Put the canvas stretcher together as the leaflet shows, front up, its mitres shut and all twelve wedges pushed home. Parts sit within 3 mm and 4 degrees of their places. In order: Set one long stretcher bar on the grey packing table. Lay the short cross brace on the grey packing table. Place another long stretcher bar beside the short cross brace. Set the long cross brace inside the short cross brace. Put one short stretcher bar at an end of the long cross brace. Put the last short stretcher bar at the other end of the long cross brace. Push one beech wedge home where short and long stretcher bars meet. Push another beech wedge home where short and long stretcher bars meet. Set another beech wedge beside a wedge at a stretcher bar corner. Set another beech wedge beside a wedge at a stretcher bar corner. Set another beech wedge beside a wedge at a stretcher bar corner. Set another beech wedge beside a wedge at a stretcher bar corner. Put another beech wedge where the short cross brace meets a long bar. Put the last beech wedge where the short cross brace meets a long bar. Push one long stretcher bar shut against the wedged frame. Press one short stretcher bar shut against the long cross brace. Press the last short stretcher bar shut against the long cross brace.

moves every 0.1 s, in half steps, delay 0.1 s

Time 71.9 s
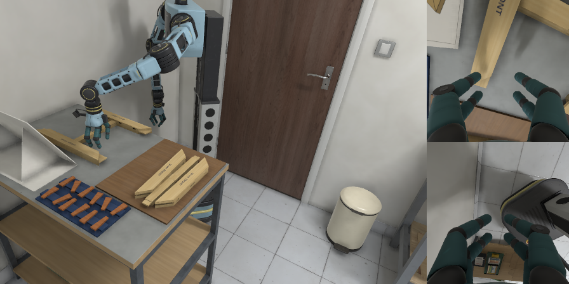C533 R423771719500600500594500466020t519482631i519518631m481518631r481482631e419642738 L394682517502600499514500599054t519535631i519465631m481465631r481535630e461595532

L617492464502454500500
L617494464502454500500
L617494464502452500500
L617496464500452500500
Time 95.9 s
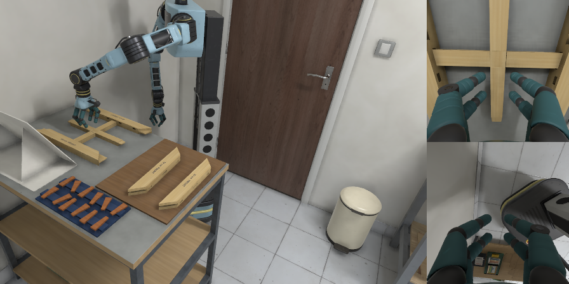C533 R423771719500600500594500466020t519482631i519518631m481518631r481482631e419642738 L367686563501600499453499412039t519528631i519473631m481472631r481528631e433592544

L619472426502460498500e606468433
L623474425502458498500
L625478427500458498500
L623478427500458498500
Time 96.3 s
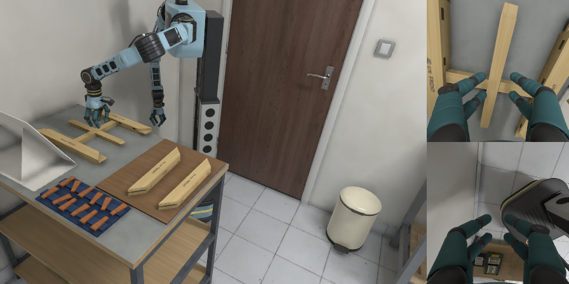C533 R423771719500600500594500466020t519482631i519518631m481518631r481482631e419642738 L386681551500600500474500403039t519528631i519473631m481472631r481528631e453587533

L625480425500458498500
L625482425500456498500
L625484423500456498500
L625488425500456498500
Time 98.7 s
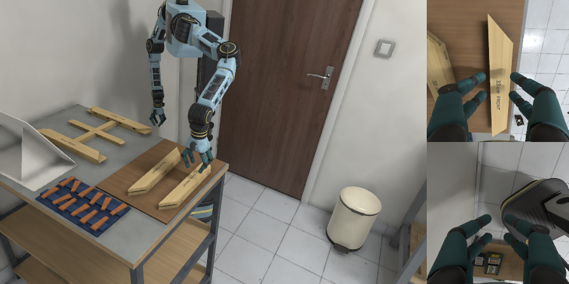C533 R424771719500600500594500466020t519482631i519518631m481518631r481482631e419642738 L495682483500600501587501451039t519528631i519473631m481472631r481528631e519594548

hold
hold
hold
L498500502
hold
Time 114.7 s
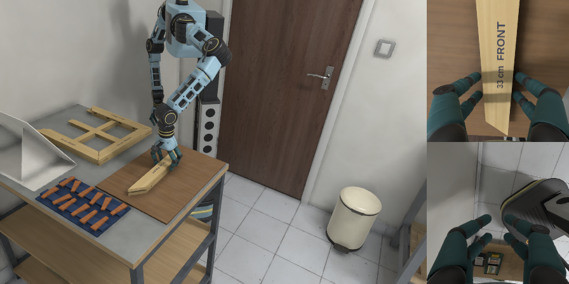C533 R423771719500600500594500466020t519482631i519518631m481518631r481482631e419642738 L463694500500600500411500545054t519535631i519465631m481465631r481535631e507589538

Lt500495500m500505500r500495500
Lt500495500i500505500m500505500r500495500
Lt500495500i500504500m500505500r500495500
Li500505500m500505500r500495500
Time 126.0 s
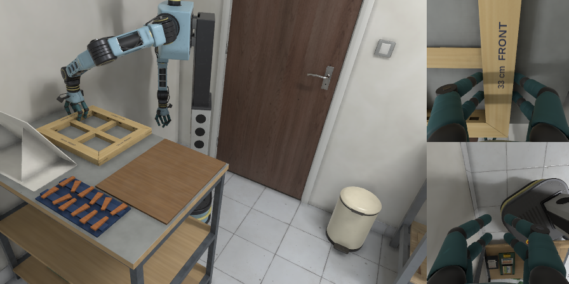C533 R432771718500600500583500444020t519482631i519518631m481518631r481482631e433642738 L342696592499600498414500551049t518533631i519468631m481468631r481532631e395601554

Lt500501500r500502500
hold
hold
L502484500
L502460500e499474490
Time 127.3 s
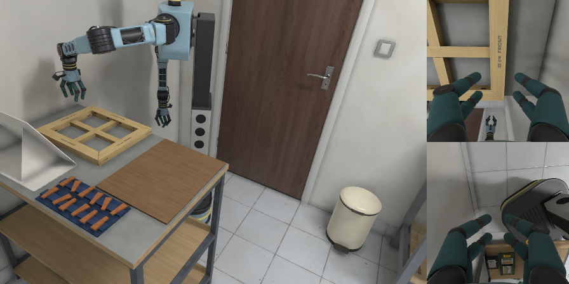C533 R432771718500600500583500444020t519482631i519518631m481518631r481482631e433642738 L342664592498600498414499551054t518535631i519465631m481465631r481535631e398586545

L502386498
L502386500e507454495
L502386500e506454497
L502386500e506454499
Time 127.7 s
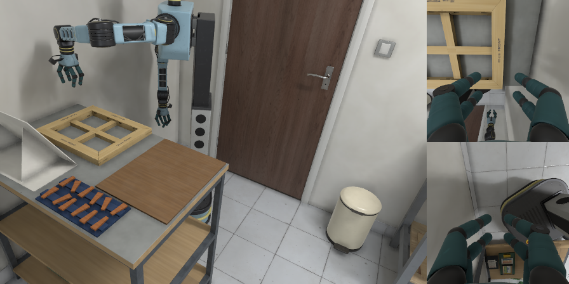C533 R432771718500600500583500444020t519482631i519518631m481518631r481482631e433642738 L342646592498600498414500551054t518535631i519465631m481465631r481535631e400579544

L502406500
L502440500
hold
hold
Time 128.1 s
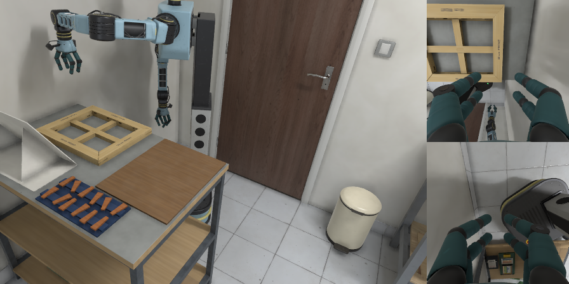C533 R432771718500600500583500444020t519482631i519518631m481518631r481482631e433642737 L342634592499600498414500551054t518535631i519465631m481465631r481535631e400575543

hold
hold
B499501497
B495505487
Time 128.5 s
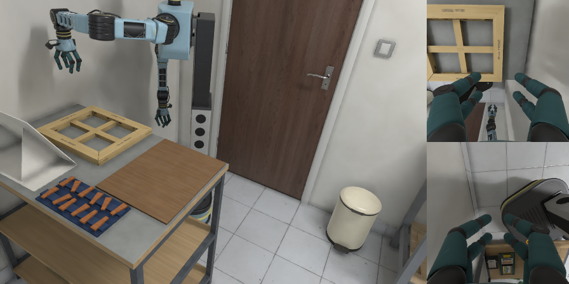C533 R432771718500600500583500444020t519482631i519518631m481518631r481482631e433642737 L342634592499600498414500551054t518535631i519465631m481465631r481535631e400575544

L504498498 B490510472
B484516457
B480520445
B477524436
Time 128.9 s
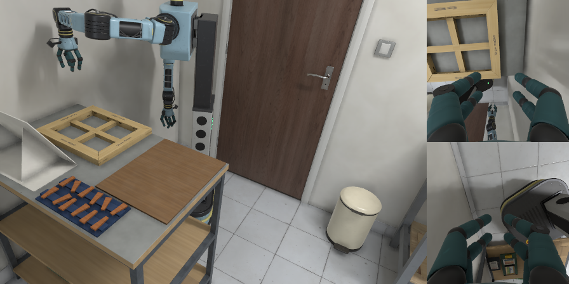C533 R447771715500600500575499434020t519482631i519518631m481518631r481482631e450642735 L342634602499600498421500561054t518535631i519465631m481465631r481535631e395574546

B475527429
B474528426
B474528426
B475527430
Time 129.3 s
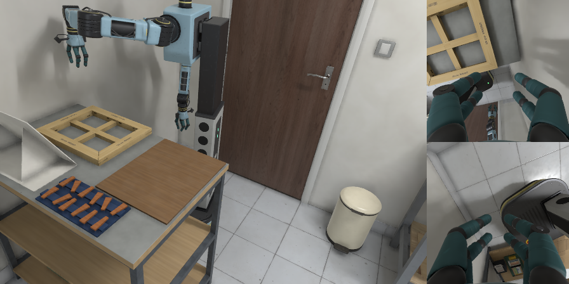C533 R472771706500600500560500420020t519482631i519518631m481518631r481482631e479642725 L346634618499600498435500576054t518535631i519465631m481465631r481535631e385575552

B478524436
B481520445
B485515457
B489510472
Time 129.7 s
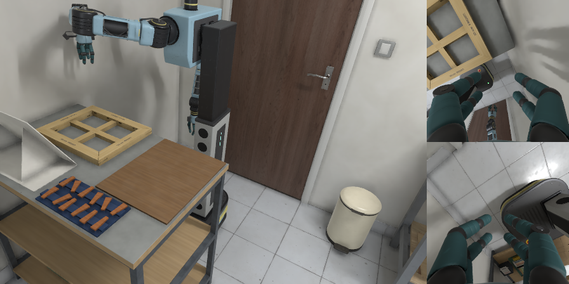C533 R490771696500600500546500411020t519482631i519518631m481518631r481482631e500642713 L351634629498600499449500586054t518535631i519465631m481465631r481535631e379575559

B495505487
hold
hold
hold
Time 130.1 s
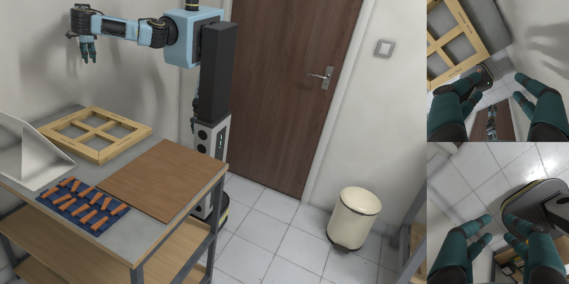C533 R492771694500600500543500410020t519482631i519518631m481518631r481482631e502642711 L351634631498600499451500587054t518535631i519465631m481465631r481535631e378575560

hold
hold
R502500498 L504500496
R500508500e498508500 L502508498e500508502
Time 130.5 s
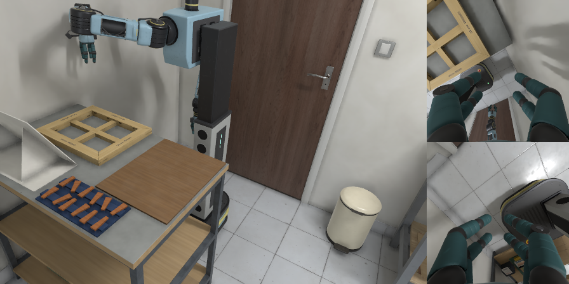C533 R492771694500600500543500410020t519482631i519518631m481518631r481482631e502642711 L351634631498600499451500587054t518535631i519465631m481465631r481535631e378575559

R500520500e498520500 L500520500e500520502
R500532500e500534502 L500532500e500534502
R502546500e498546500 L502544500e500546502
R502558498e497556494 L502556498e500556502
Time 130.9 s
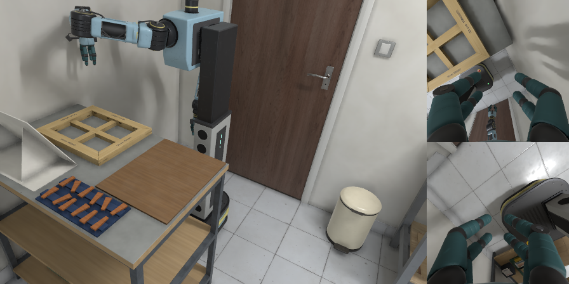C533 R492776694500600500543500410020t519482631i519518631m481518631r481482631e502647711 L351639631498600499451500587054t518535631i519465631m481465631r481535631e378579559

R502566498e496564485 L502566498e500560502
R500564498e497562490 L502564498e500560502
R500562498e497560492 L502562498e500560502
R500554500e498556500 L502554500e500556502
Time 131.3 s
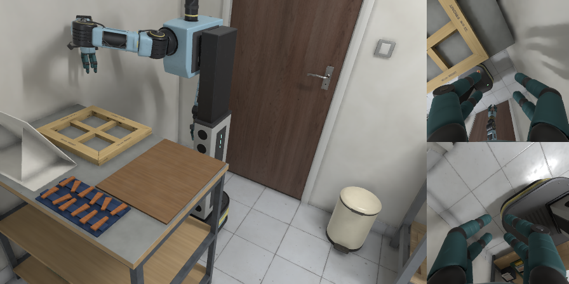C533 R492787694500600500543500410020t519482631i519518631m481518631r481482631e502657709 L351649631498600499451500587054t518535631i519465631m481465631r481535631e378589559

R500554500e498554500 L502554500e500556502
R500554500e498554500 L502554500e500554502
R500554500e500554502 L502552498e500554502
R502554500e500554502 L502552498e500556502
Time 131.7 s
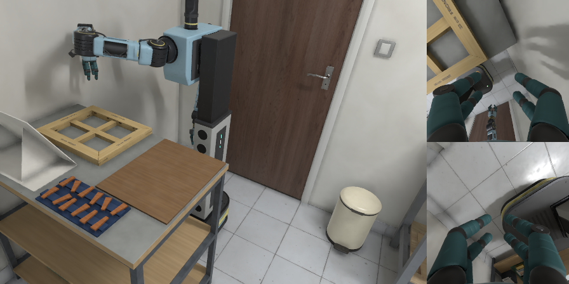C533 R492796694500600500543500410020t519482631i519518631m481518631r481482631e502666709 L351659631498600499451500587054t518535631i519465631m481465631r481535631e378598559

R502554500e500554502 L502554498e500556502
R502554500e498556500 L502554498e500556502
R500554500e498554500 L502554498e500556502
R500552500e500554502 L502552500e500554502
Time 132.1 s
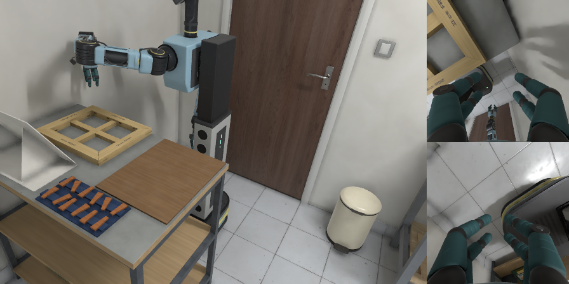C533 R492805694500600500543500410020t519482631i519518631m481518631r481482631e502675709 L351667631498600499451500587054t518535631i519465631m481465631r481535631e378607559

R500554500e500554502 L502552500e500556502
R502554500e500556502 L502554500e500556502
R502554500e500556502 L502554498e500556502
R500552498e500554502 L502552498e500556502
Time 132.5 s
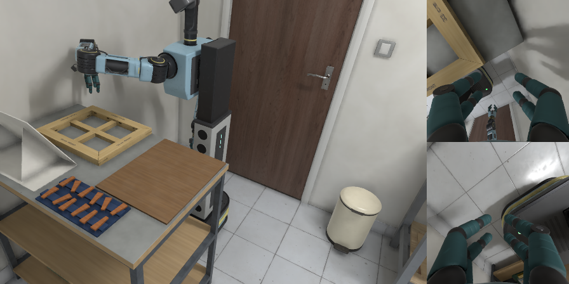C533 R492812694500600500543500410020t519482631i519518631m481518631r481482631e502682709 L351675631498600499451500587054t518535631i519465631m481465631r481535631e378613559

R500548498e501550506 L502548498e500552502
R500538498e502544514 L502538498e500548502
R502526500e503530512 L502524498e500534502
hold
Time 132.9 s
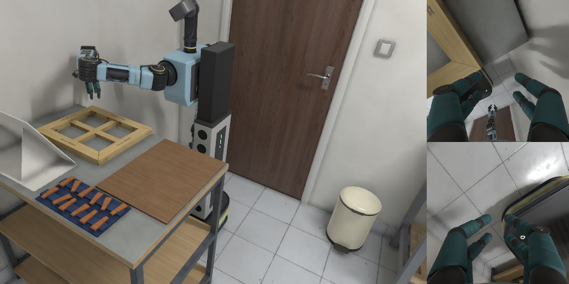C533 R492820694500600500544500410020t519482631i519518631m481518631r481482631e502691711 L351683631498600499451500587054t518535631i519465631m481465631r481535631e378624559

hold
hold
hold
L518486462
L538472424
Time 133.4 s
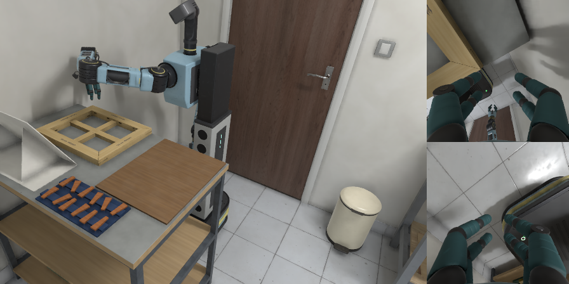C533 R492821694500600500543500410020t519482631i519518631m481518631r481482631e502692711 L351684631498600499451500587054t518535631i519465631m481465631r481535631e378624558

L554466389
L560470374500498500500
L560478370
R500500500 L560484370498498500500
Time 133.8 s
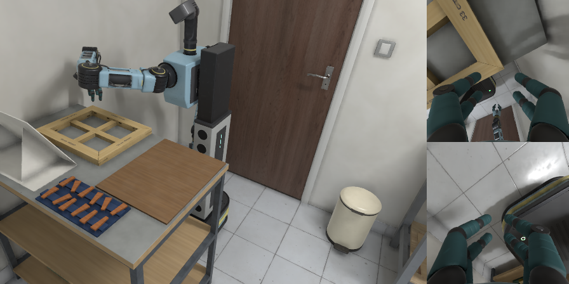C533 R493821694500600500543500410020t519482631i519518631m481518631r481482631e503692711 L360679614497600500451499587054t518535631i519465631m481465631r481535631e386625538

L561488368496496500500
L561490366496496500500
L559490366496496500500
L557492365496496500500
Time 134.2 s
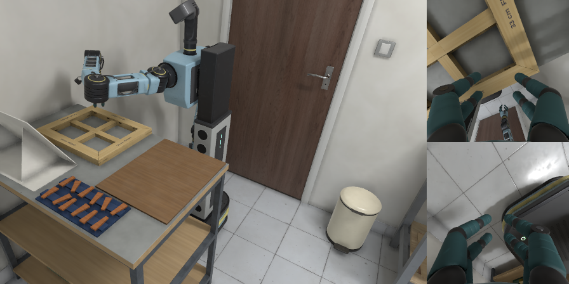C533 R492821694500600500543500410020t519482631i519518631m481518631r481482631e502692711 L369677592496600499449499586054t518535631i519465631m481465631r481535631e401631520

L553494365496494500500e625556421
L551496365496494502500
L549498365496494502500e640548449
L547500364496492502500e651524458
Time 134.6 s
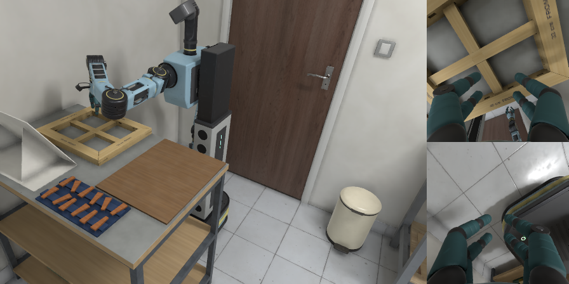C533 R492821694500600500543500410020t519482631i519518631m481518631r481482631e502692711 L377676570495600498447499585054t518535631i519465631m481465631r481535631e423640508

L543500362496492502500e660494469
L539500359494490501500e657470483
L534498357494490503500e651460496
L530498354494490503500e636466509
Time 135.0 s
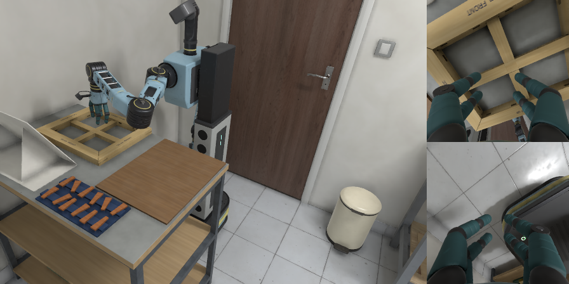C533 R492821694500600500543500410020t519482631i519518631m481518631r481482631e502692711 L383676551494600498443499582054t518535631i519465631m481465631r481535631e442640504

L526498354493490505500e613482518
L522500356493490505500e594494520
L518504355493488505500e574500520
L514506355493488505500e546540517
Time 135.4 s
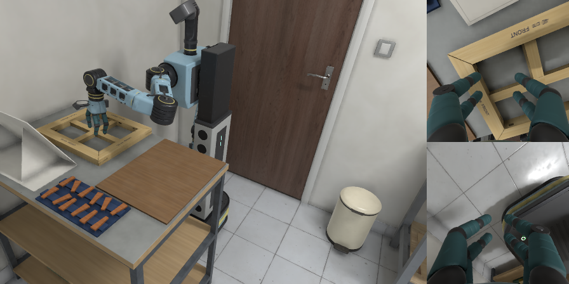C533 R493821694500600500543500410020t519482631i519518631m481518631r481482631e502692711 L388676525492600495438499579054t518535631i519465631m481465631r481535631e465637507

L510506354491486505500e514588516
L508508356491486505500e492606515
L503512358491486505500e491562509
L501514357491484505500e494504499
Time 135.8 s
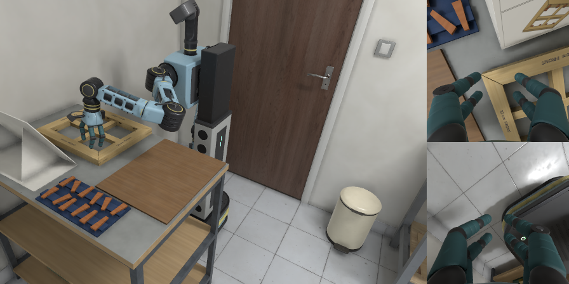C533 R492821694500600500543500410020t519482631i519518631m481518631r481482631e502692711 L389677501489599491433499574054t518535631i519465631m481465631r481535631e467649509

L498512357491484505500e495480493
L496510357491484507500e485480490
L492512356489484507500e473486489
L489514358489484507500e463490488
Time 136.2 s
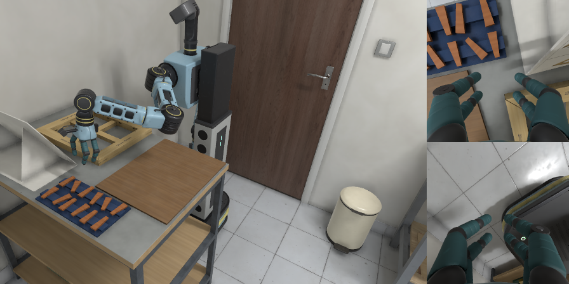C533 R493821694500600500543500410020t519482631i519518631m481518631r481482631e502692711 L388679478487598488427499568054t518535631i519465631m481465631r481535631e464647508

L487516358489482507500e453490487
L485516360489482507500e443486486
L483520359487482507500e433484487
L483524361487482507500e423484490
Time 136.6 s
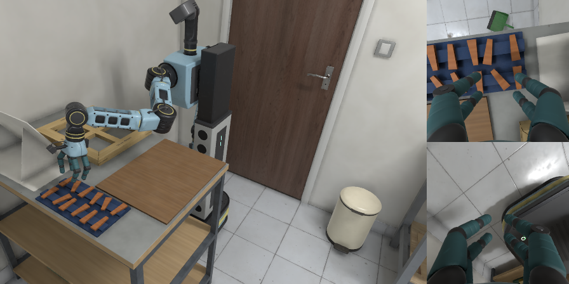C533 R493821694500600500543500410020t519482631i519518631m481518631r481482631e502692711 L386682455485597483421499561054t518535631i519465631m481465631r481535631e455644505

L484532368487482507500e412486492
L485536382487482505500
L491528419
L495514457
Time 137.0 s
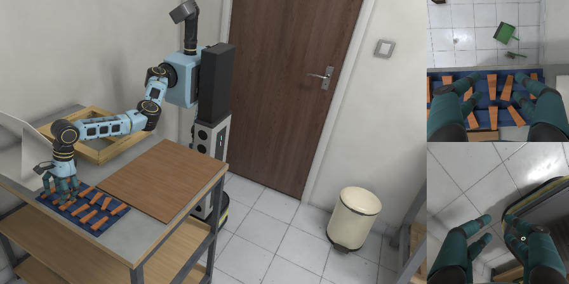C533 R493821694500600500543500410020t519482631i519518631m481518631r481482631e502692711 L383687434485596477415499553054t518535631i519465631m481465631r481535631e439642504

hold
L502498496496498502500
hold
hold
